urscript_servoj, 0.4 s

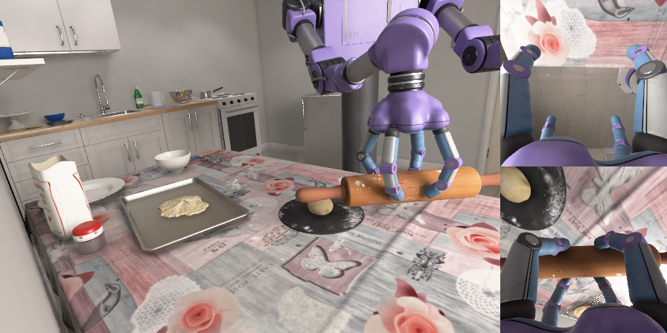R joints 45 -8 57 35 -121 3, 745 -171 113, 9 -1 -100, 73 68 6, 75, tips 0 -49 177, 46 -6 177, -6 46 177, -48 7 177. L joints 49 0 55 47 -131 138, 737 258 132, 0 0 -100, 0 -100 0, 195, tips 0 110 179, 110 0 179, 0 -110 179, -110 0 179. Camera 1274 -443 349, -95 -4 -30, -1 99 -11
servoj([0.7917, -0.1454, 1.0032, 0.6036, -2.1085, 0.0486]) # right
rq_move(157) # right
set_thumb([0.000, -0.049, 0.177]) # right
set_index([0.046, -0.006, 0.177]) # right
set_middle([-0.006, 0.046, 0.177]) # right
set_ring([-0.048, 0.007, 0.177]) # right
servoj([0.8505, -0.0008, 0.9634, 0.8274, -2.2830, 2.4004]) # left
rq_move(0) # left
set_thumb([0.000, 0.110, 0.179]) # left
set_index([0.110, 0.000, 0.179]) # left
set_middle([0.000, -0.110, 0.179]) # left
set_ring([-0.110, 0.000, 0.179]) # left

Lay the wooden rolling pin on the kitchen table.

servoj([0.9840, -0.1587, 0.5961, 0.4403, -1.7501, -0.1704]) # right
rq_move(176) # right
set_thumb([-0.001, -0.027, 0.168]) # right
set_index([0.018, 0.018, 0.163]) # right
set_middle([0.018, 0.018, 0.164]) # right
set_ring([-0.020, -0.018, 0.164]) # right
servoj([0.8504, 0.0000, 0.9635, 0.8302, -2.2841, 2.4012]) # left
